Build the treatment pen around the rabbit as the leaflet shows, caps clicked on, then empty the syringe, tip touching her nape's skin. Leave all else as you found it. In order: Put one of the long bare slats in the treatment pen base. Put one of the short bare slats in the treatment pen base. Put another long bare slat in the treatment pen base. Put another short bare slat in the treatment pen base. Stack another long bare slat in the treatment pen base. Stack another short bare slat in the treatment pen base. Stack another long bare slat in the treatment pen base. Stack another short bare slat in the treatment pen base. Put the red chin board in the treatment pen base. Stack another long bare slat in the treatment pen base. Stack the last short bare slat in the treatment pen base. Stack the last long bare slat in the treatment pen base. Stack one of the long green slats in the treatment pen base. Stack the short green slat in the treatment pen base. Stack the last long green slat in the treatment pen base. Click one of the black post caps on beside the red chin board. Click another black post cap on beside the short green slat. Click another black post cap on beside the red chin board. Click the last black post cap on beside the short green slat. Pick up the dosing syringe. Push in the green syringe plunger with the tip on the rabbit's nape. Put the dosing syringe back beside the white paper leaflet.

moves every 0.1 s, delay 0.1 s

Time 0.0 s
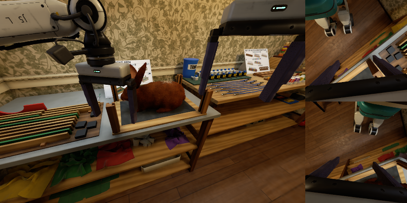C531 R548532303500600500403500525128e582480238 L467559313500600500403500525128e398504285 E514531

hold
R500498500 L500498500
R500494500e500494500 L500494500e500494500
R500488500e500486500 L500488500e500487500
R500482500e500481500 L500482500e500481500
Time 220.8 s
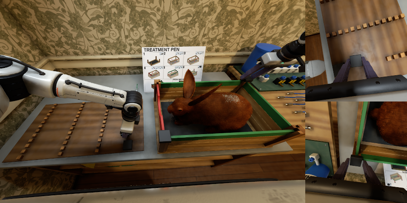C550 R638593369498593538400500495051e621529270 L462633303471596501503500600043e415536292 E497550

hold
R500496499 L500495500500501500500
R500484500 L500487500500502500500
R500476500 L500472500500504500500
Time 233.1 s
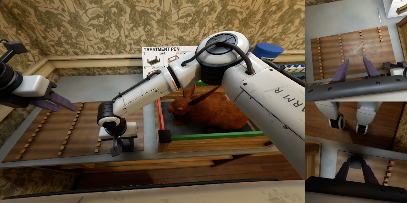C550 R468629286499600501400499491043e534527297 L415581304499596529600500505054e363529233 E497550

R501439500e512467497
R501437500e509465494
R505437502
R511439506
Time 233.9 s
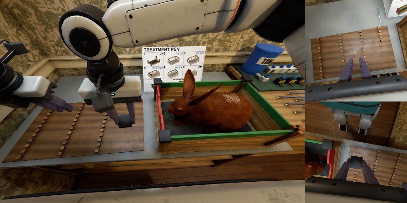C550 R477579291499600500400499492043e553504294 L415582304499596529600500505024e363529233 E497550

R549469528 L502501503501496499500
R549470528 L505502507501491497500
R550470529 L509505512501484494500
R550470529e536495487 L513506517502478492500
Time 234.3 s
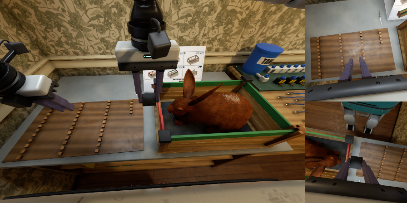C550 R498564303499600500400499492043e573500292 L416582305499596529599497512024e363529234 E497550

R550471528 L515507520503475491500
R551473526500501499500 L515507521504473491500
R555479521 L515507521504472491500e508493521
R560487515 L516507521504473490500
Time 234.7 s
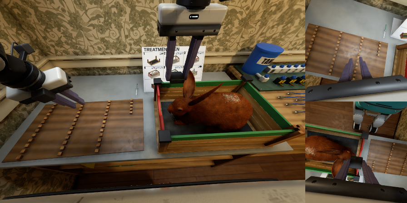C550 R521551315499600500400499493043e589500286 L422585313500594533587484547024e366527242 E497550

R563494509 L516506521504473490500
R564498506e539511477 L515507520503473490500
R564502504e536508473 L515507521503473490500
R563505503e533507470 L515507521503473489500
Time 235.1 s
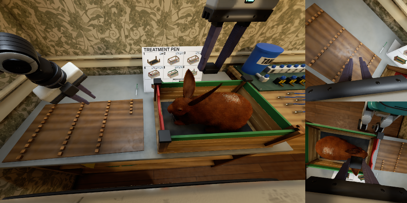C550 R544548319499600500400499493043e606504277 L428588322499593537561471574024e370525252 E497550

R561513501500501499500e531514472 L516507521504474488500
R559522500e530521474 L516507520504474488500
R556530500 L515507521504474488500
R554534499 L515507521504474488500
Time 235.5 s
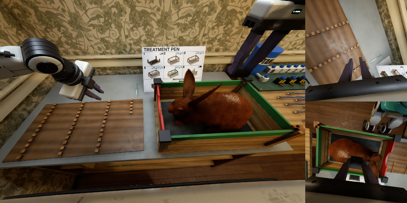C550 R575553320499600500400499494043e620511265 L436591332499591541516459590024e375526261 E497550

R553536498 L515507521504474487500
R553535497 L516507521504474487500
R553533492 L515507520503474487500
R553530485 L515506520503474487500
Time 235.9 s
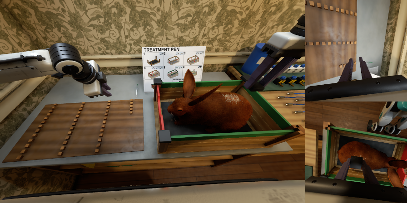C550 R596567320499600500400499494043e630522254 L442594340499589545477456587024e381529269 E497550

R550525475501501499500 L515506521504474487500e516505516
R548520466 L516507521504475486500
R546516459 L515507521504476485500
R543513457 L515507520504476485500
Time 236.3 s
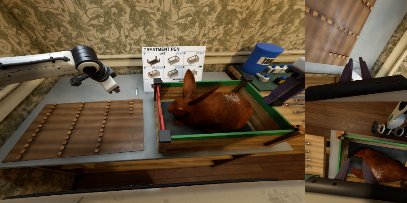C550 R622580309500600501400500494043e636533237 L450597351498587549433462564024e388532277 E497550

R540512459 L515507520504475485500
R535513464 L515508520504475485500
R523515476e498513480 L514509520504476485500
R510516489e498509490 L513510518504476485500e515512509
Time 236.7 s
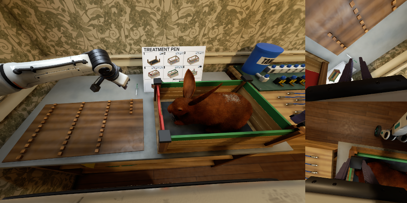C550 R638585293500600501400500494043e636541219 L456600358498585553410476536024e395538282 E497550

R503510498 L512512517504477486500
L512515516504481488500
L513524517502489493500
L514532519
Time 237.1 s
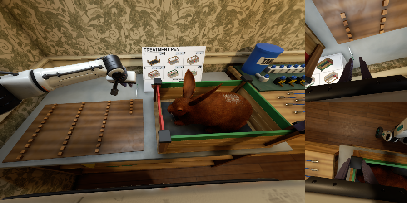C550 R642591288500600500400500494043e636544216 L462606366497583556400496501024e403545286 E497550

R500500500 L513537517
L511538514501500500500e520517504
L508532510
L505523507
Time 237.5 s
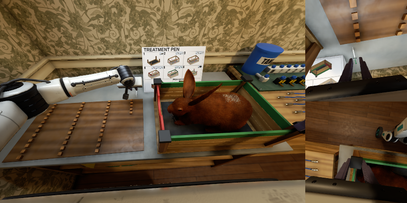C550 R642591288500600500400500494043e636544216 L467620374497582557400500494024e413553289 E497550

L502512503
hold
hold
R500502500 L500503500
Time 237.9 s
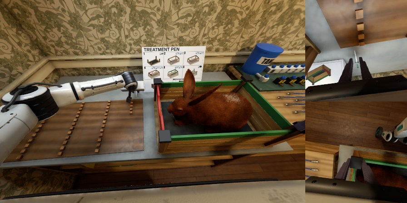C550 R642591288500600500400500494043e636544216 L469628377497582557400500494024e417556290 E497550

R500505500500501501500 L500506501
R500505500 L500509500500501500500
R500504500 L501510500
R500505500 L500509500
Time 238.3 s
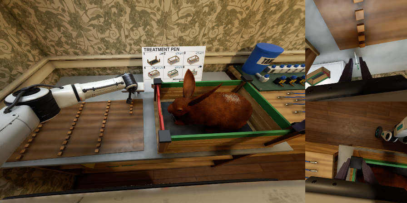C550 R642592288499600500400499495043e636544216 L469631377497582557400500495024e417557289 E497550

R500506500 L500507500
hold
R500501500 L501501500
hold
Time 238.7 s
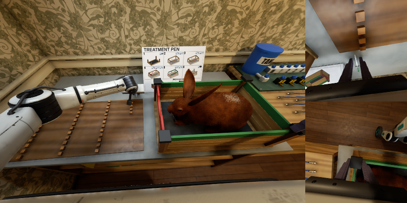C550 R642594288499600500400499495043e636544215 L469634377497582557400500495024e418559289 E497550

hold
R500503500 L500500500500500500476
R500505500
R500506500
R500509500
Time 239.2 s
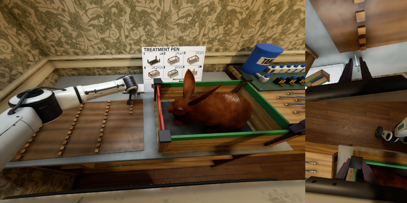C550 R642595288500600501400500495043e636544215 L469634377497582557400500495024e418559289 E497550

hold
hold
R500505500
R500501500
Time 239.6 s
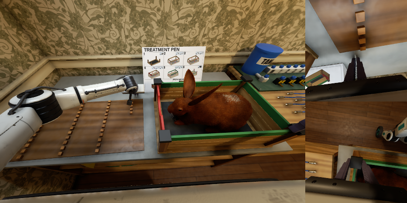C550 R643595289500600501400500495043e636544215 L470634377497582557400500495005e418559289 E497550

R500499500
R500498500
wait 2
R500498500500500500510
R500498500500500500508
hold
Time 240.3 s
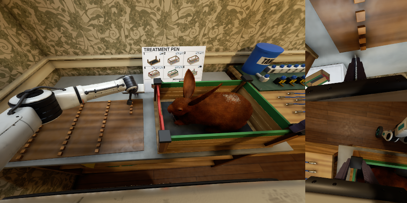C550 R642595288500600500400500495043e636544215 L469634377497582557400500495005e418559289 E497550

hold
hold
hold
R500495500 L500499500
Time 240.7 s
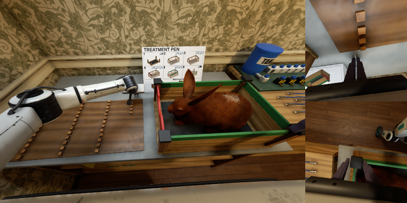C550 R642594288500600501400500495051e636544215 L469634377497582557400500495005e418559289 E497550

R500486500 L499495499
R496477504 L497488497
R490471510 L496481495
R479474521 L495474494e487484500
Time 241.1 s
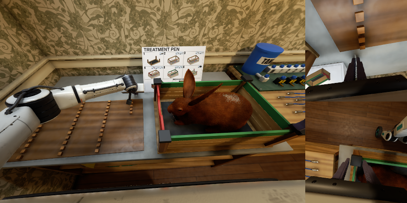C550 R642589289500600501400500495051e636543217 L469631376497582557400500495005e416558289 E497550

R466483535 L494468492e483481498
R457490543 L493465490e484482498
R454491545 L493464488e484482497
R453488542500500501500 L494464485e484482496
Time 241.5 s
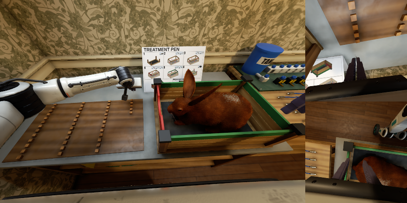C550 R628580303500600500400500495051e636535231 L466618372497582558400500495005e409551288 E497550

R451484537500501503500 L496465483e486483496
R448478529500502505500 L499469483498503497500e483486493
R445472520499504508500 L502475483496508491500e478490489
R443467514497505510500 L504479483496511488500
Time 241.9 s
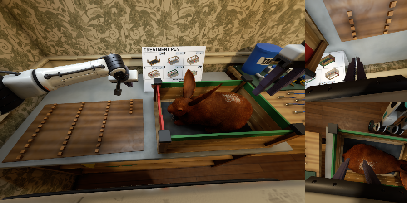C550 R606573319497600499400497497051e631525250 L465603365500582557400502497005e402543286 E497550

R443465510497505511500e483480526 L506479481496512487500
R444466509497505511500e482480523 L507478479495512487500
R444467508497505511500e481482522 L507476476495512487500
R440472507497505512500e481486521 L507475474495513487500
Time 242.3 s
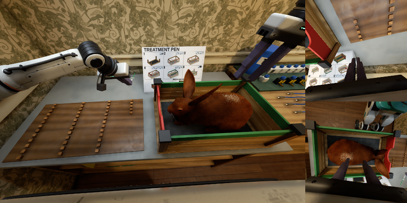C550 R584560323483599496401483504051e624517263 L467594358521583551402518512005e390541278 E497550

R435479505496507515500e484492518 L507476474495513487500
R433487502495509517500e488499515 L507476473495512487500
R432494501494509518500e492505512 L507475473495512487500
R431498500494509519500e494508511 L507475473495512487500
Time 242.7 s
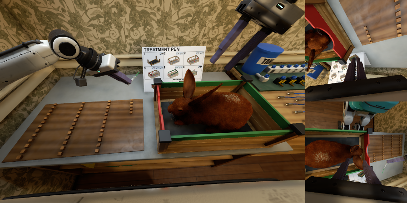C550 R553548326461592492409463517051e616512271 L470582345549579537413540529005e382541270 E497550

R431499501494510520500e495508509 L507475473495512487500
R432501501495509519500 L506475473496513487500
R433506502495508517500 L505475473496513487500
R435512503496508515500 L505476475495511489500
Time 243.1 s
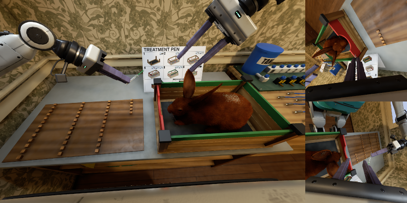C550 R522547326436577492426442533051e612515277 L473570333569569521429558541005e377542265 E497550

R437517504497507514500e486512516 L504480479496509491500
R444518504497506512500 L504485485497507493500
R453517503498505509500 L502491491498505495500
R464516502499503506500 L501496495499503497500
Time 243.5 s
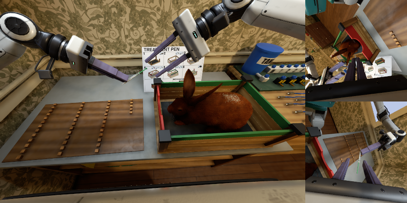C550 R495553328422562494442431545051e606520284 L474561324580559507445569546005e376544263 E497550

R473515501
R480515500 L500499499
R483513499
R488509500
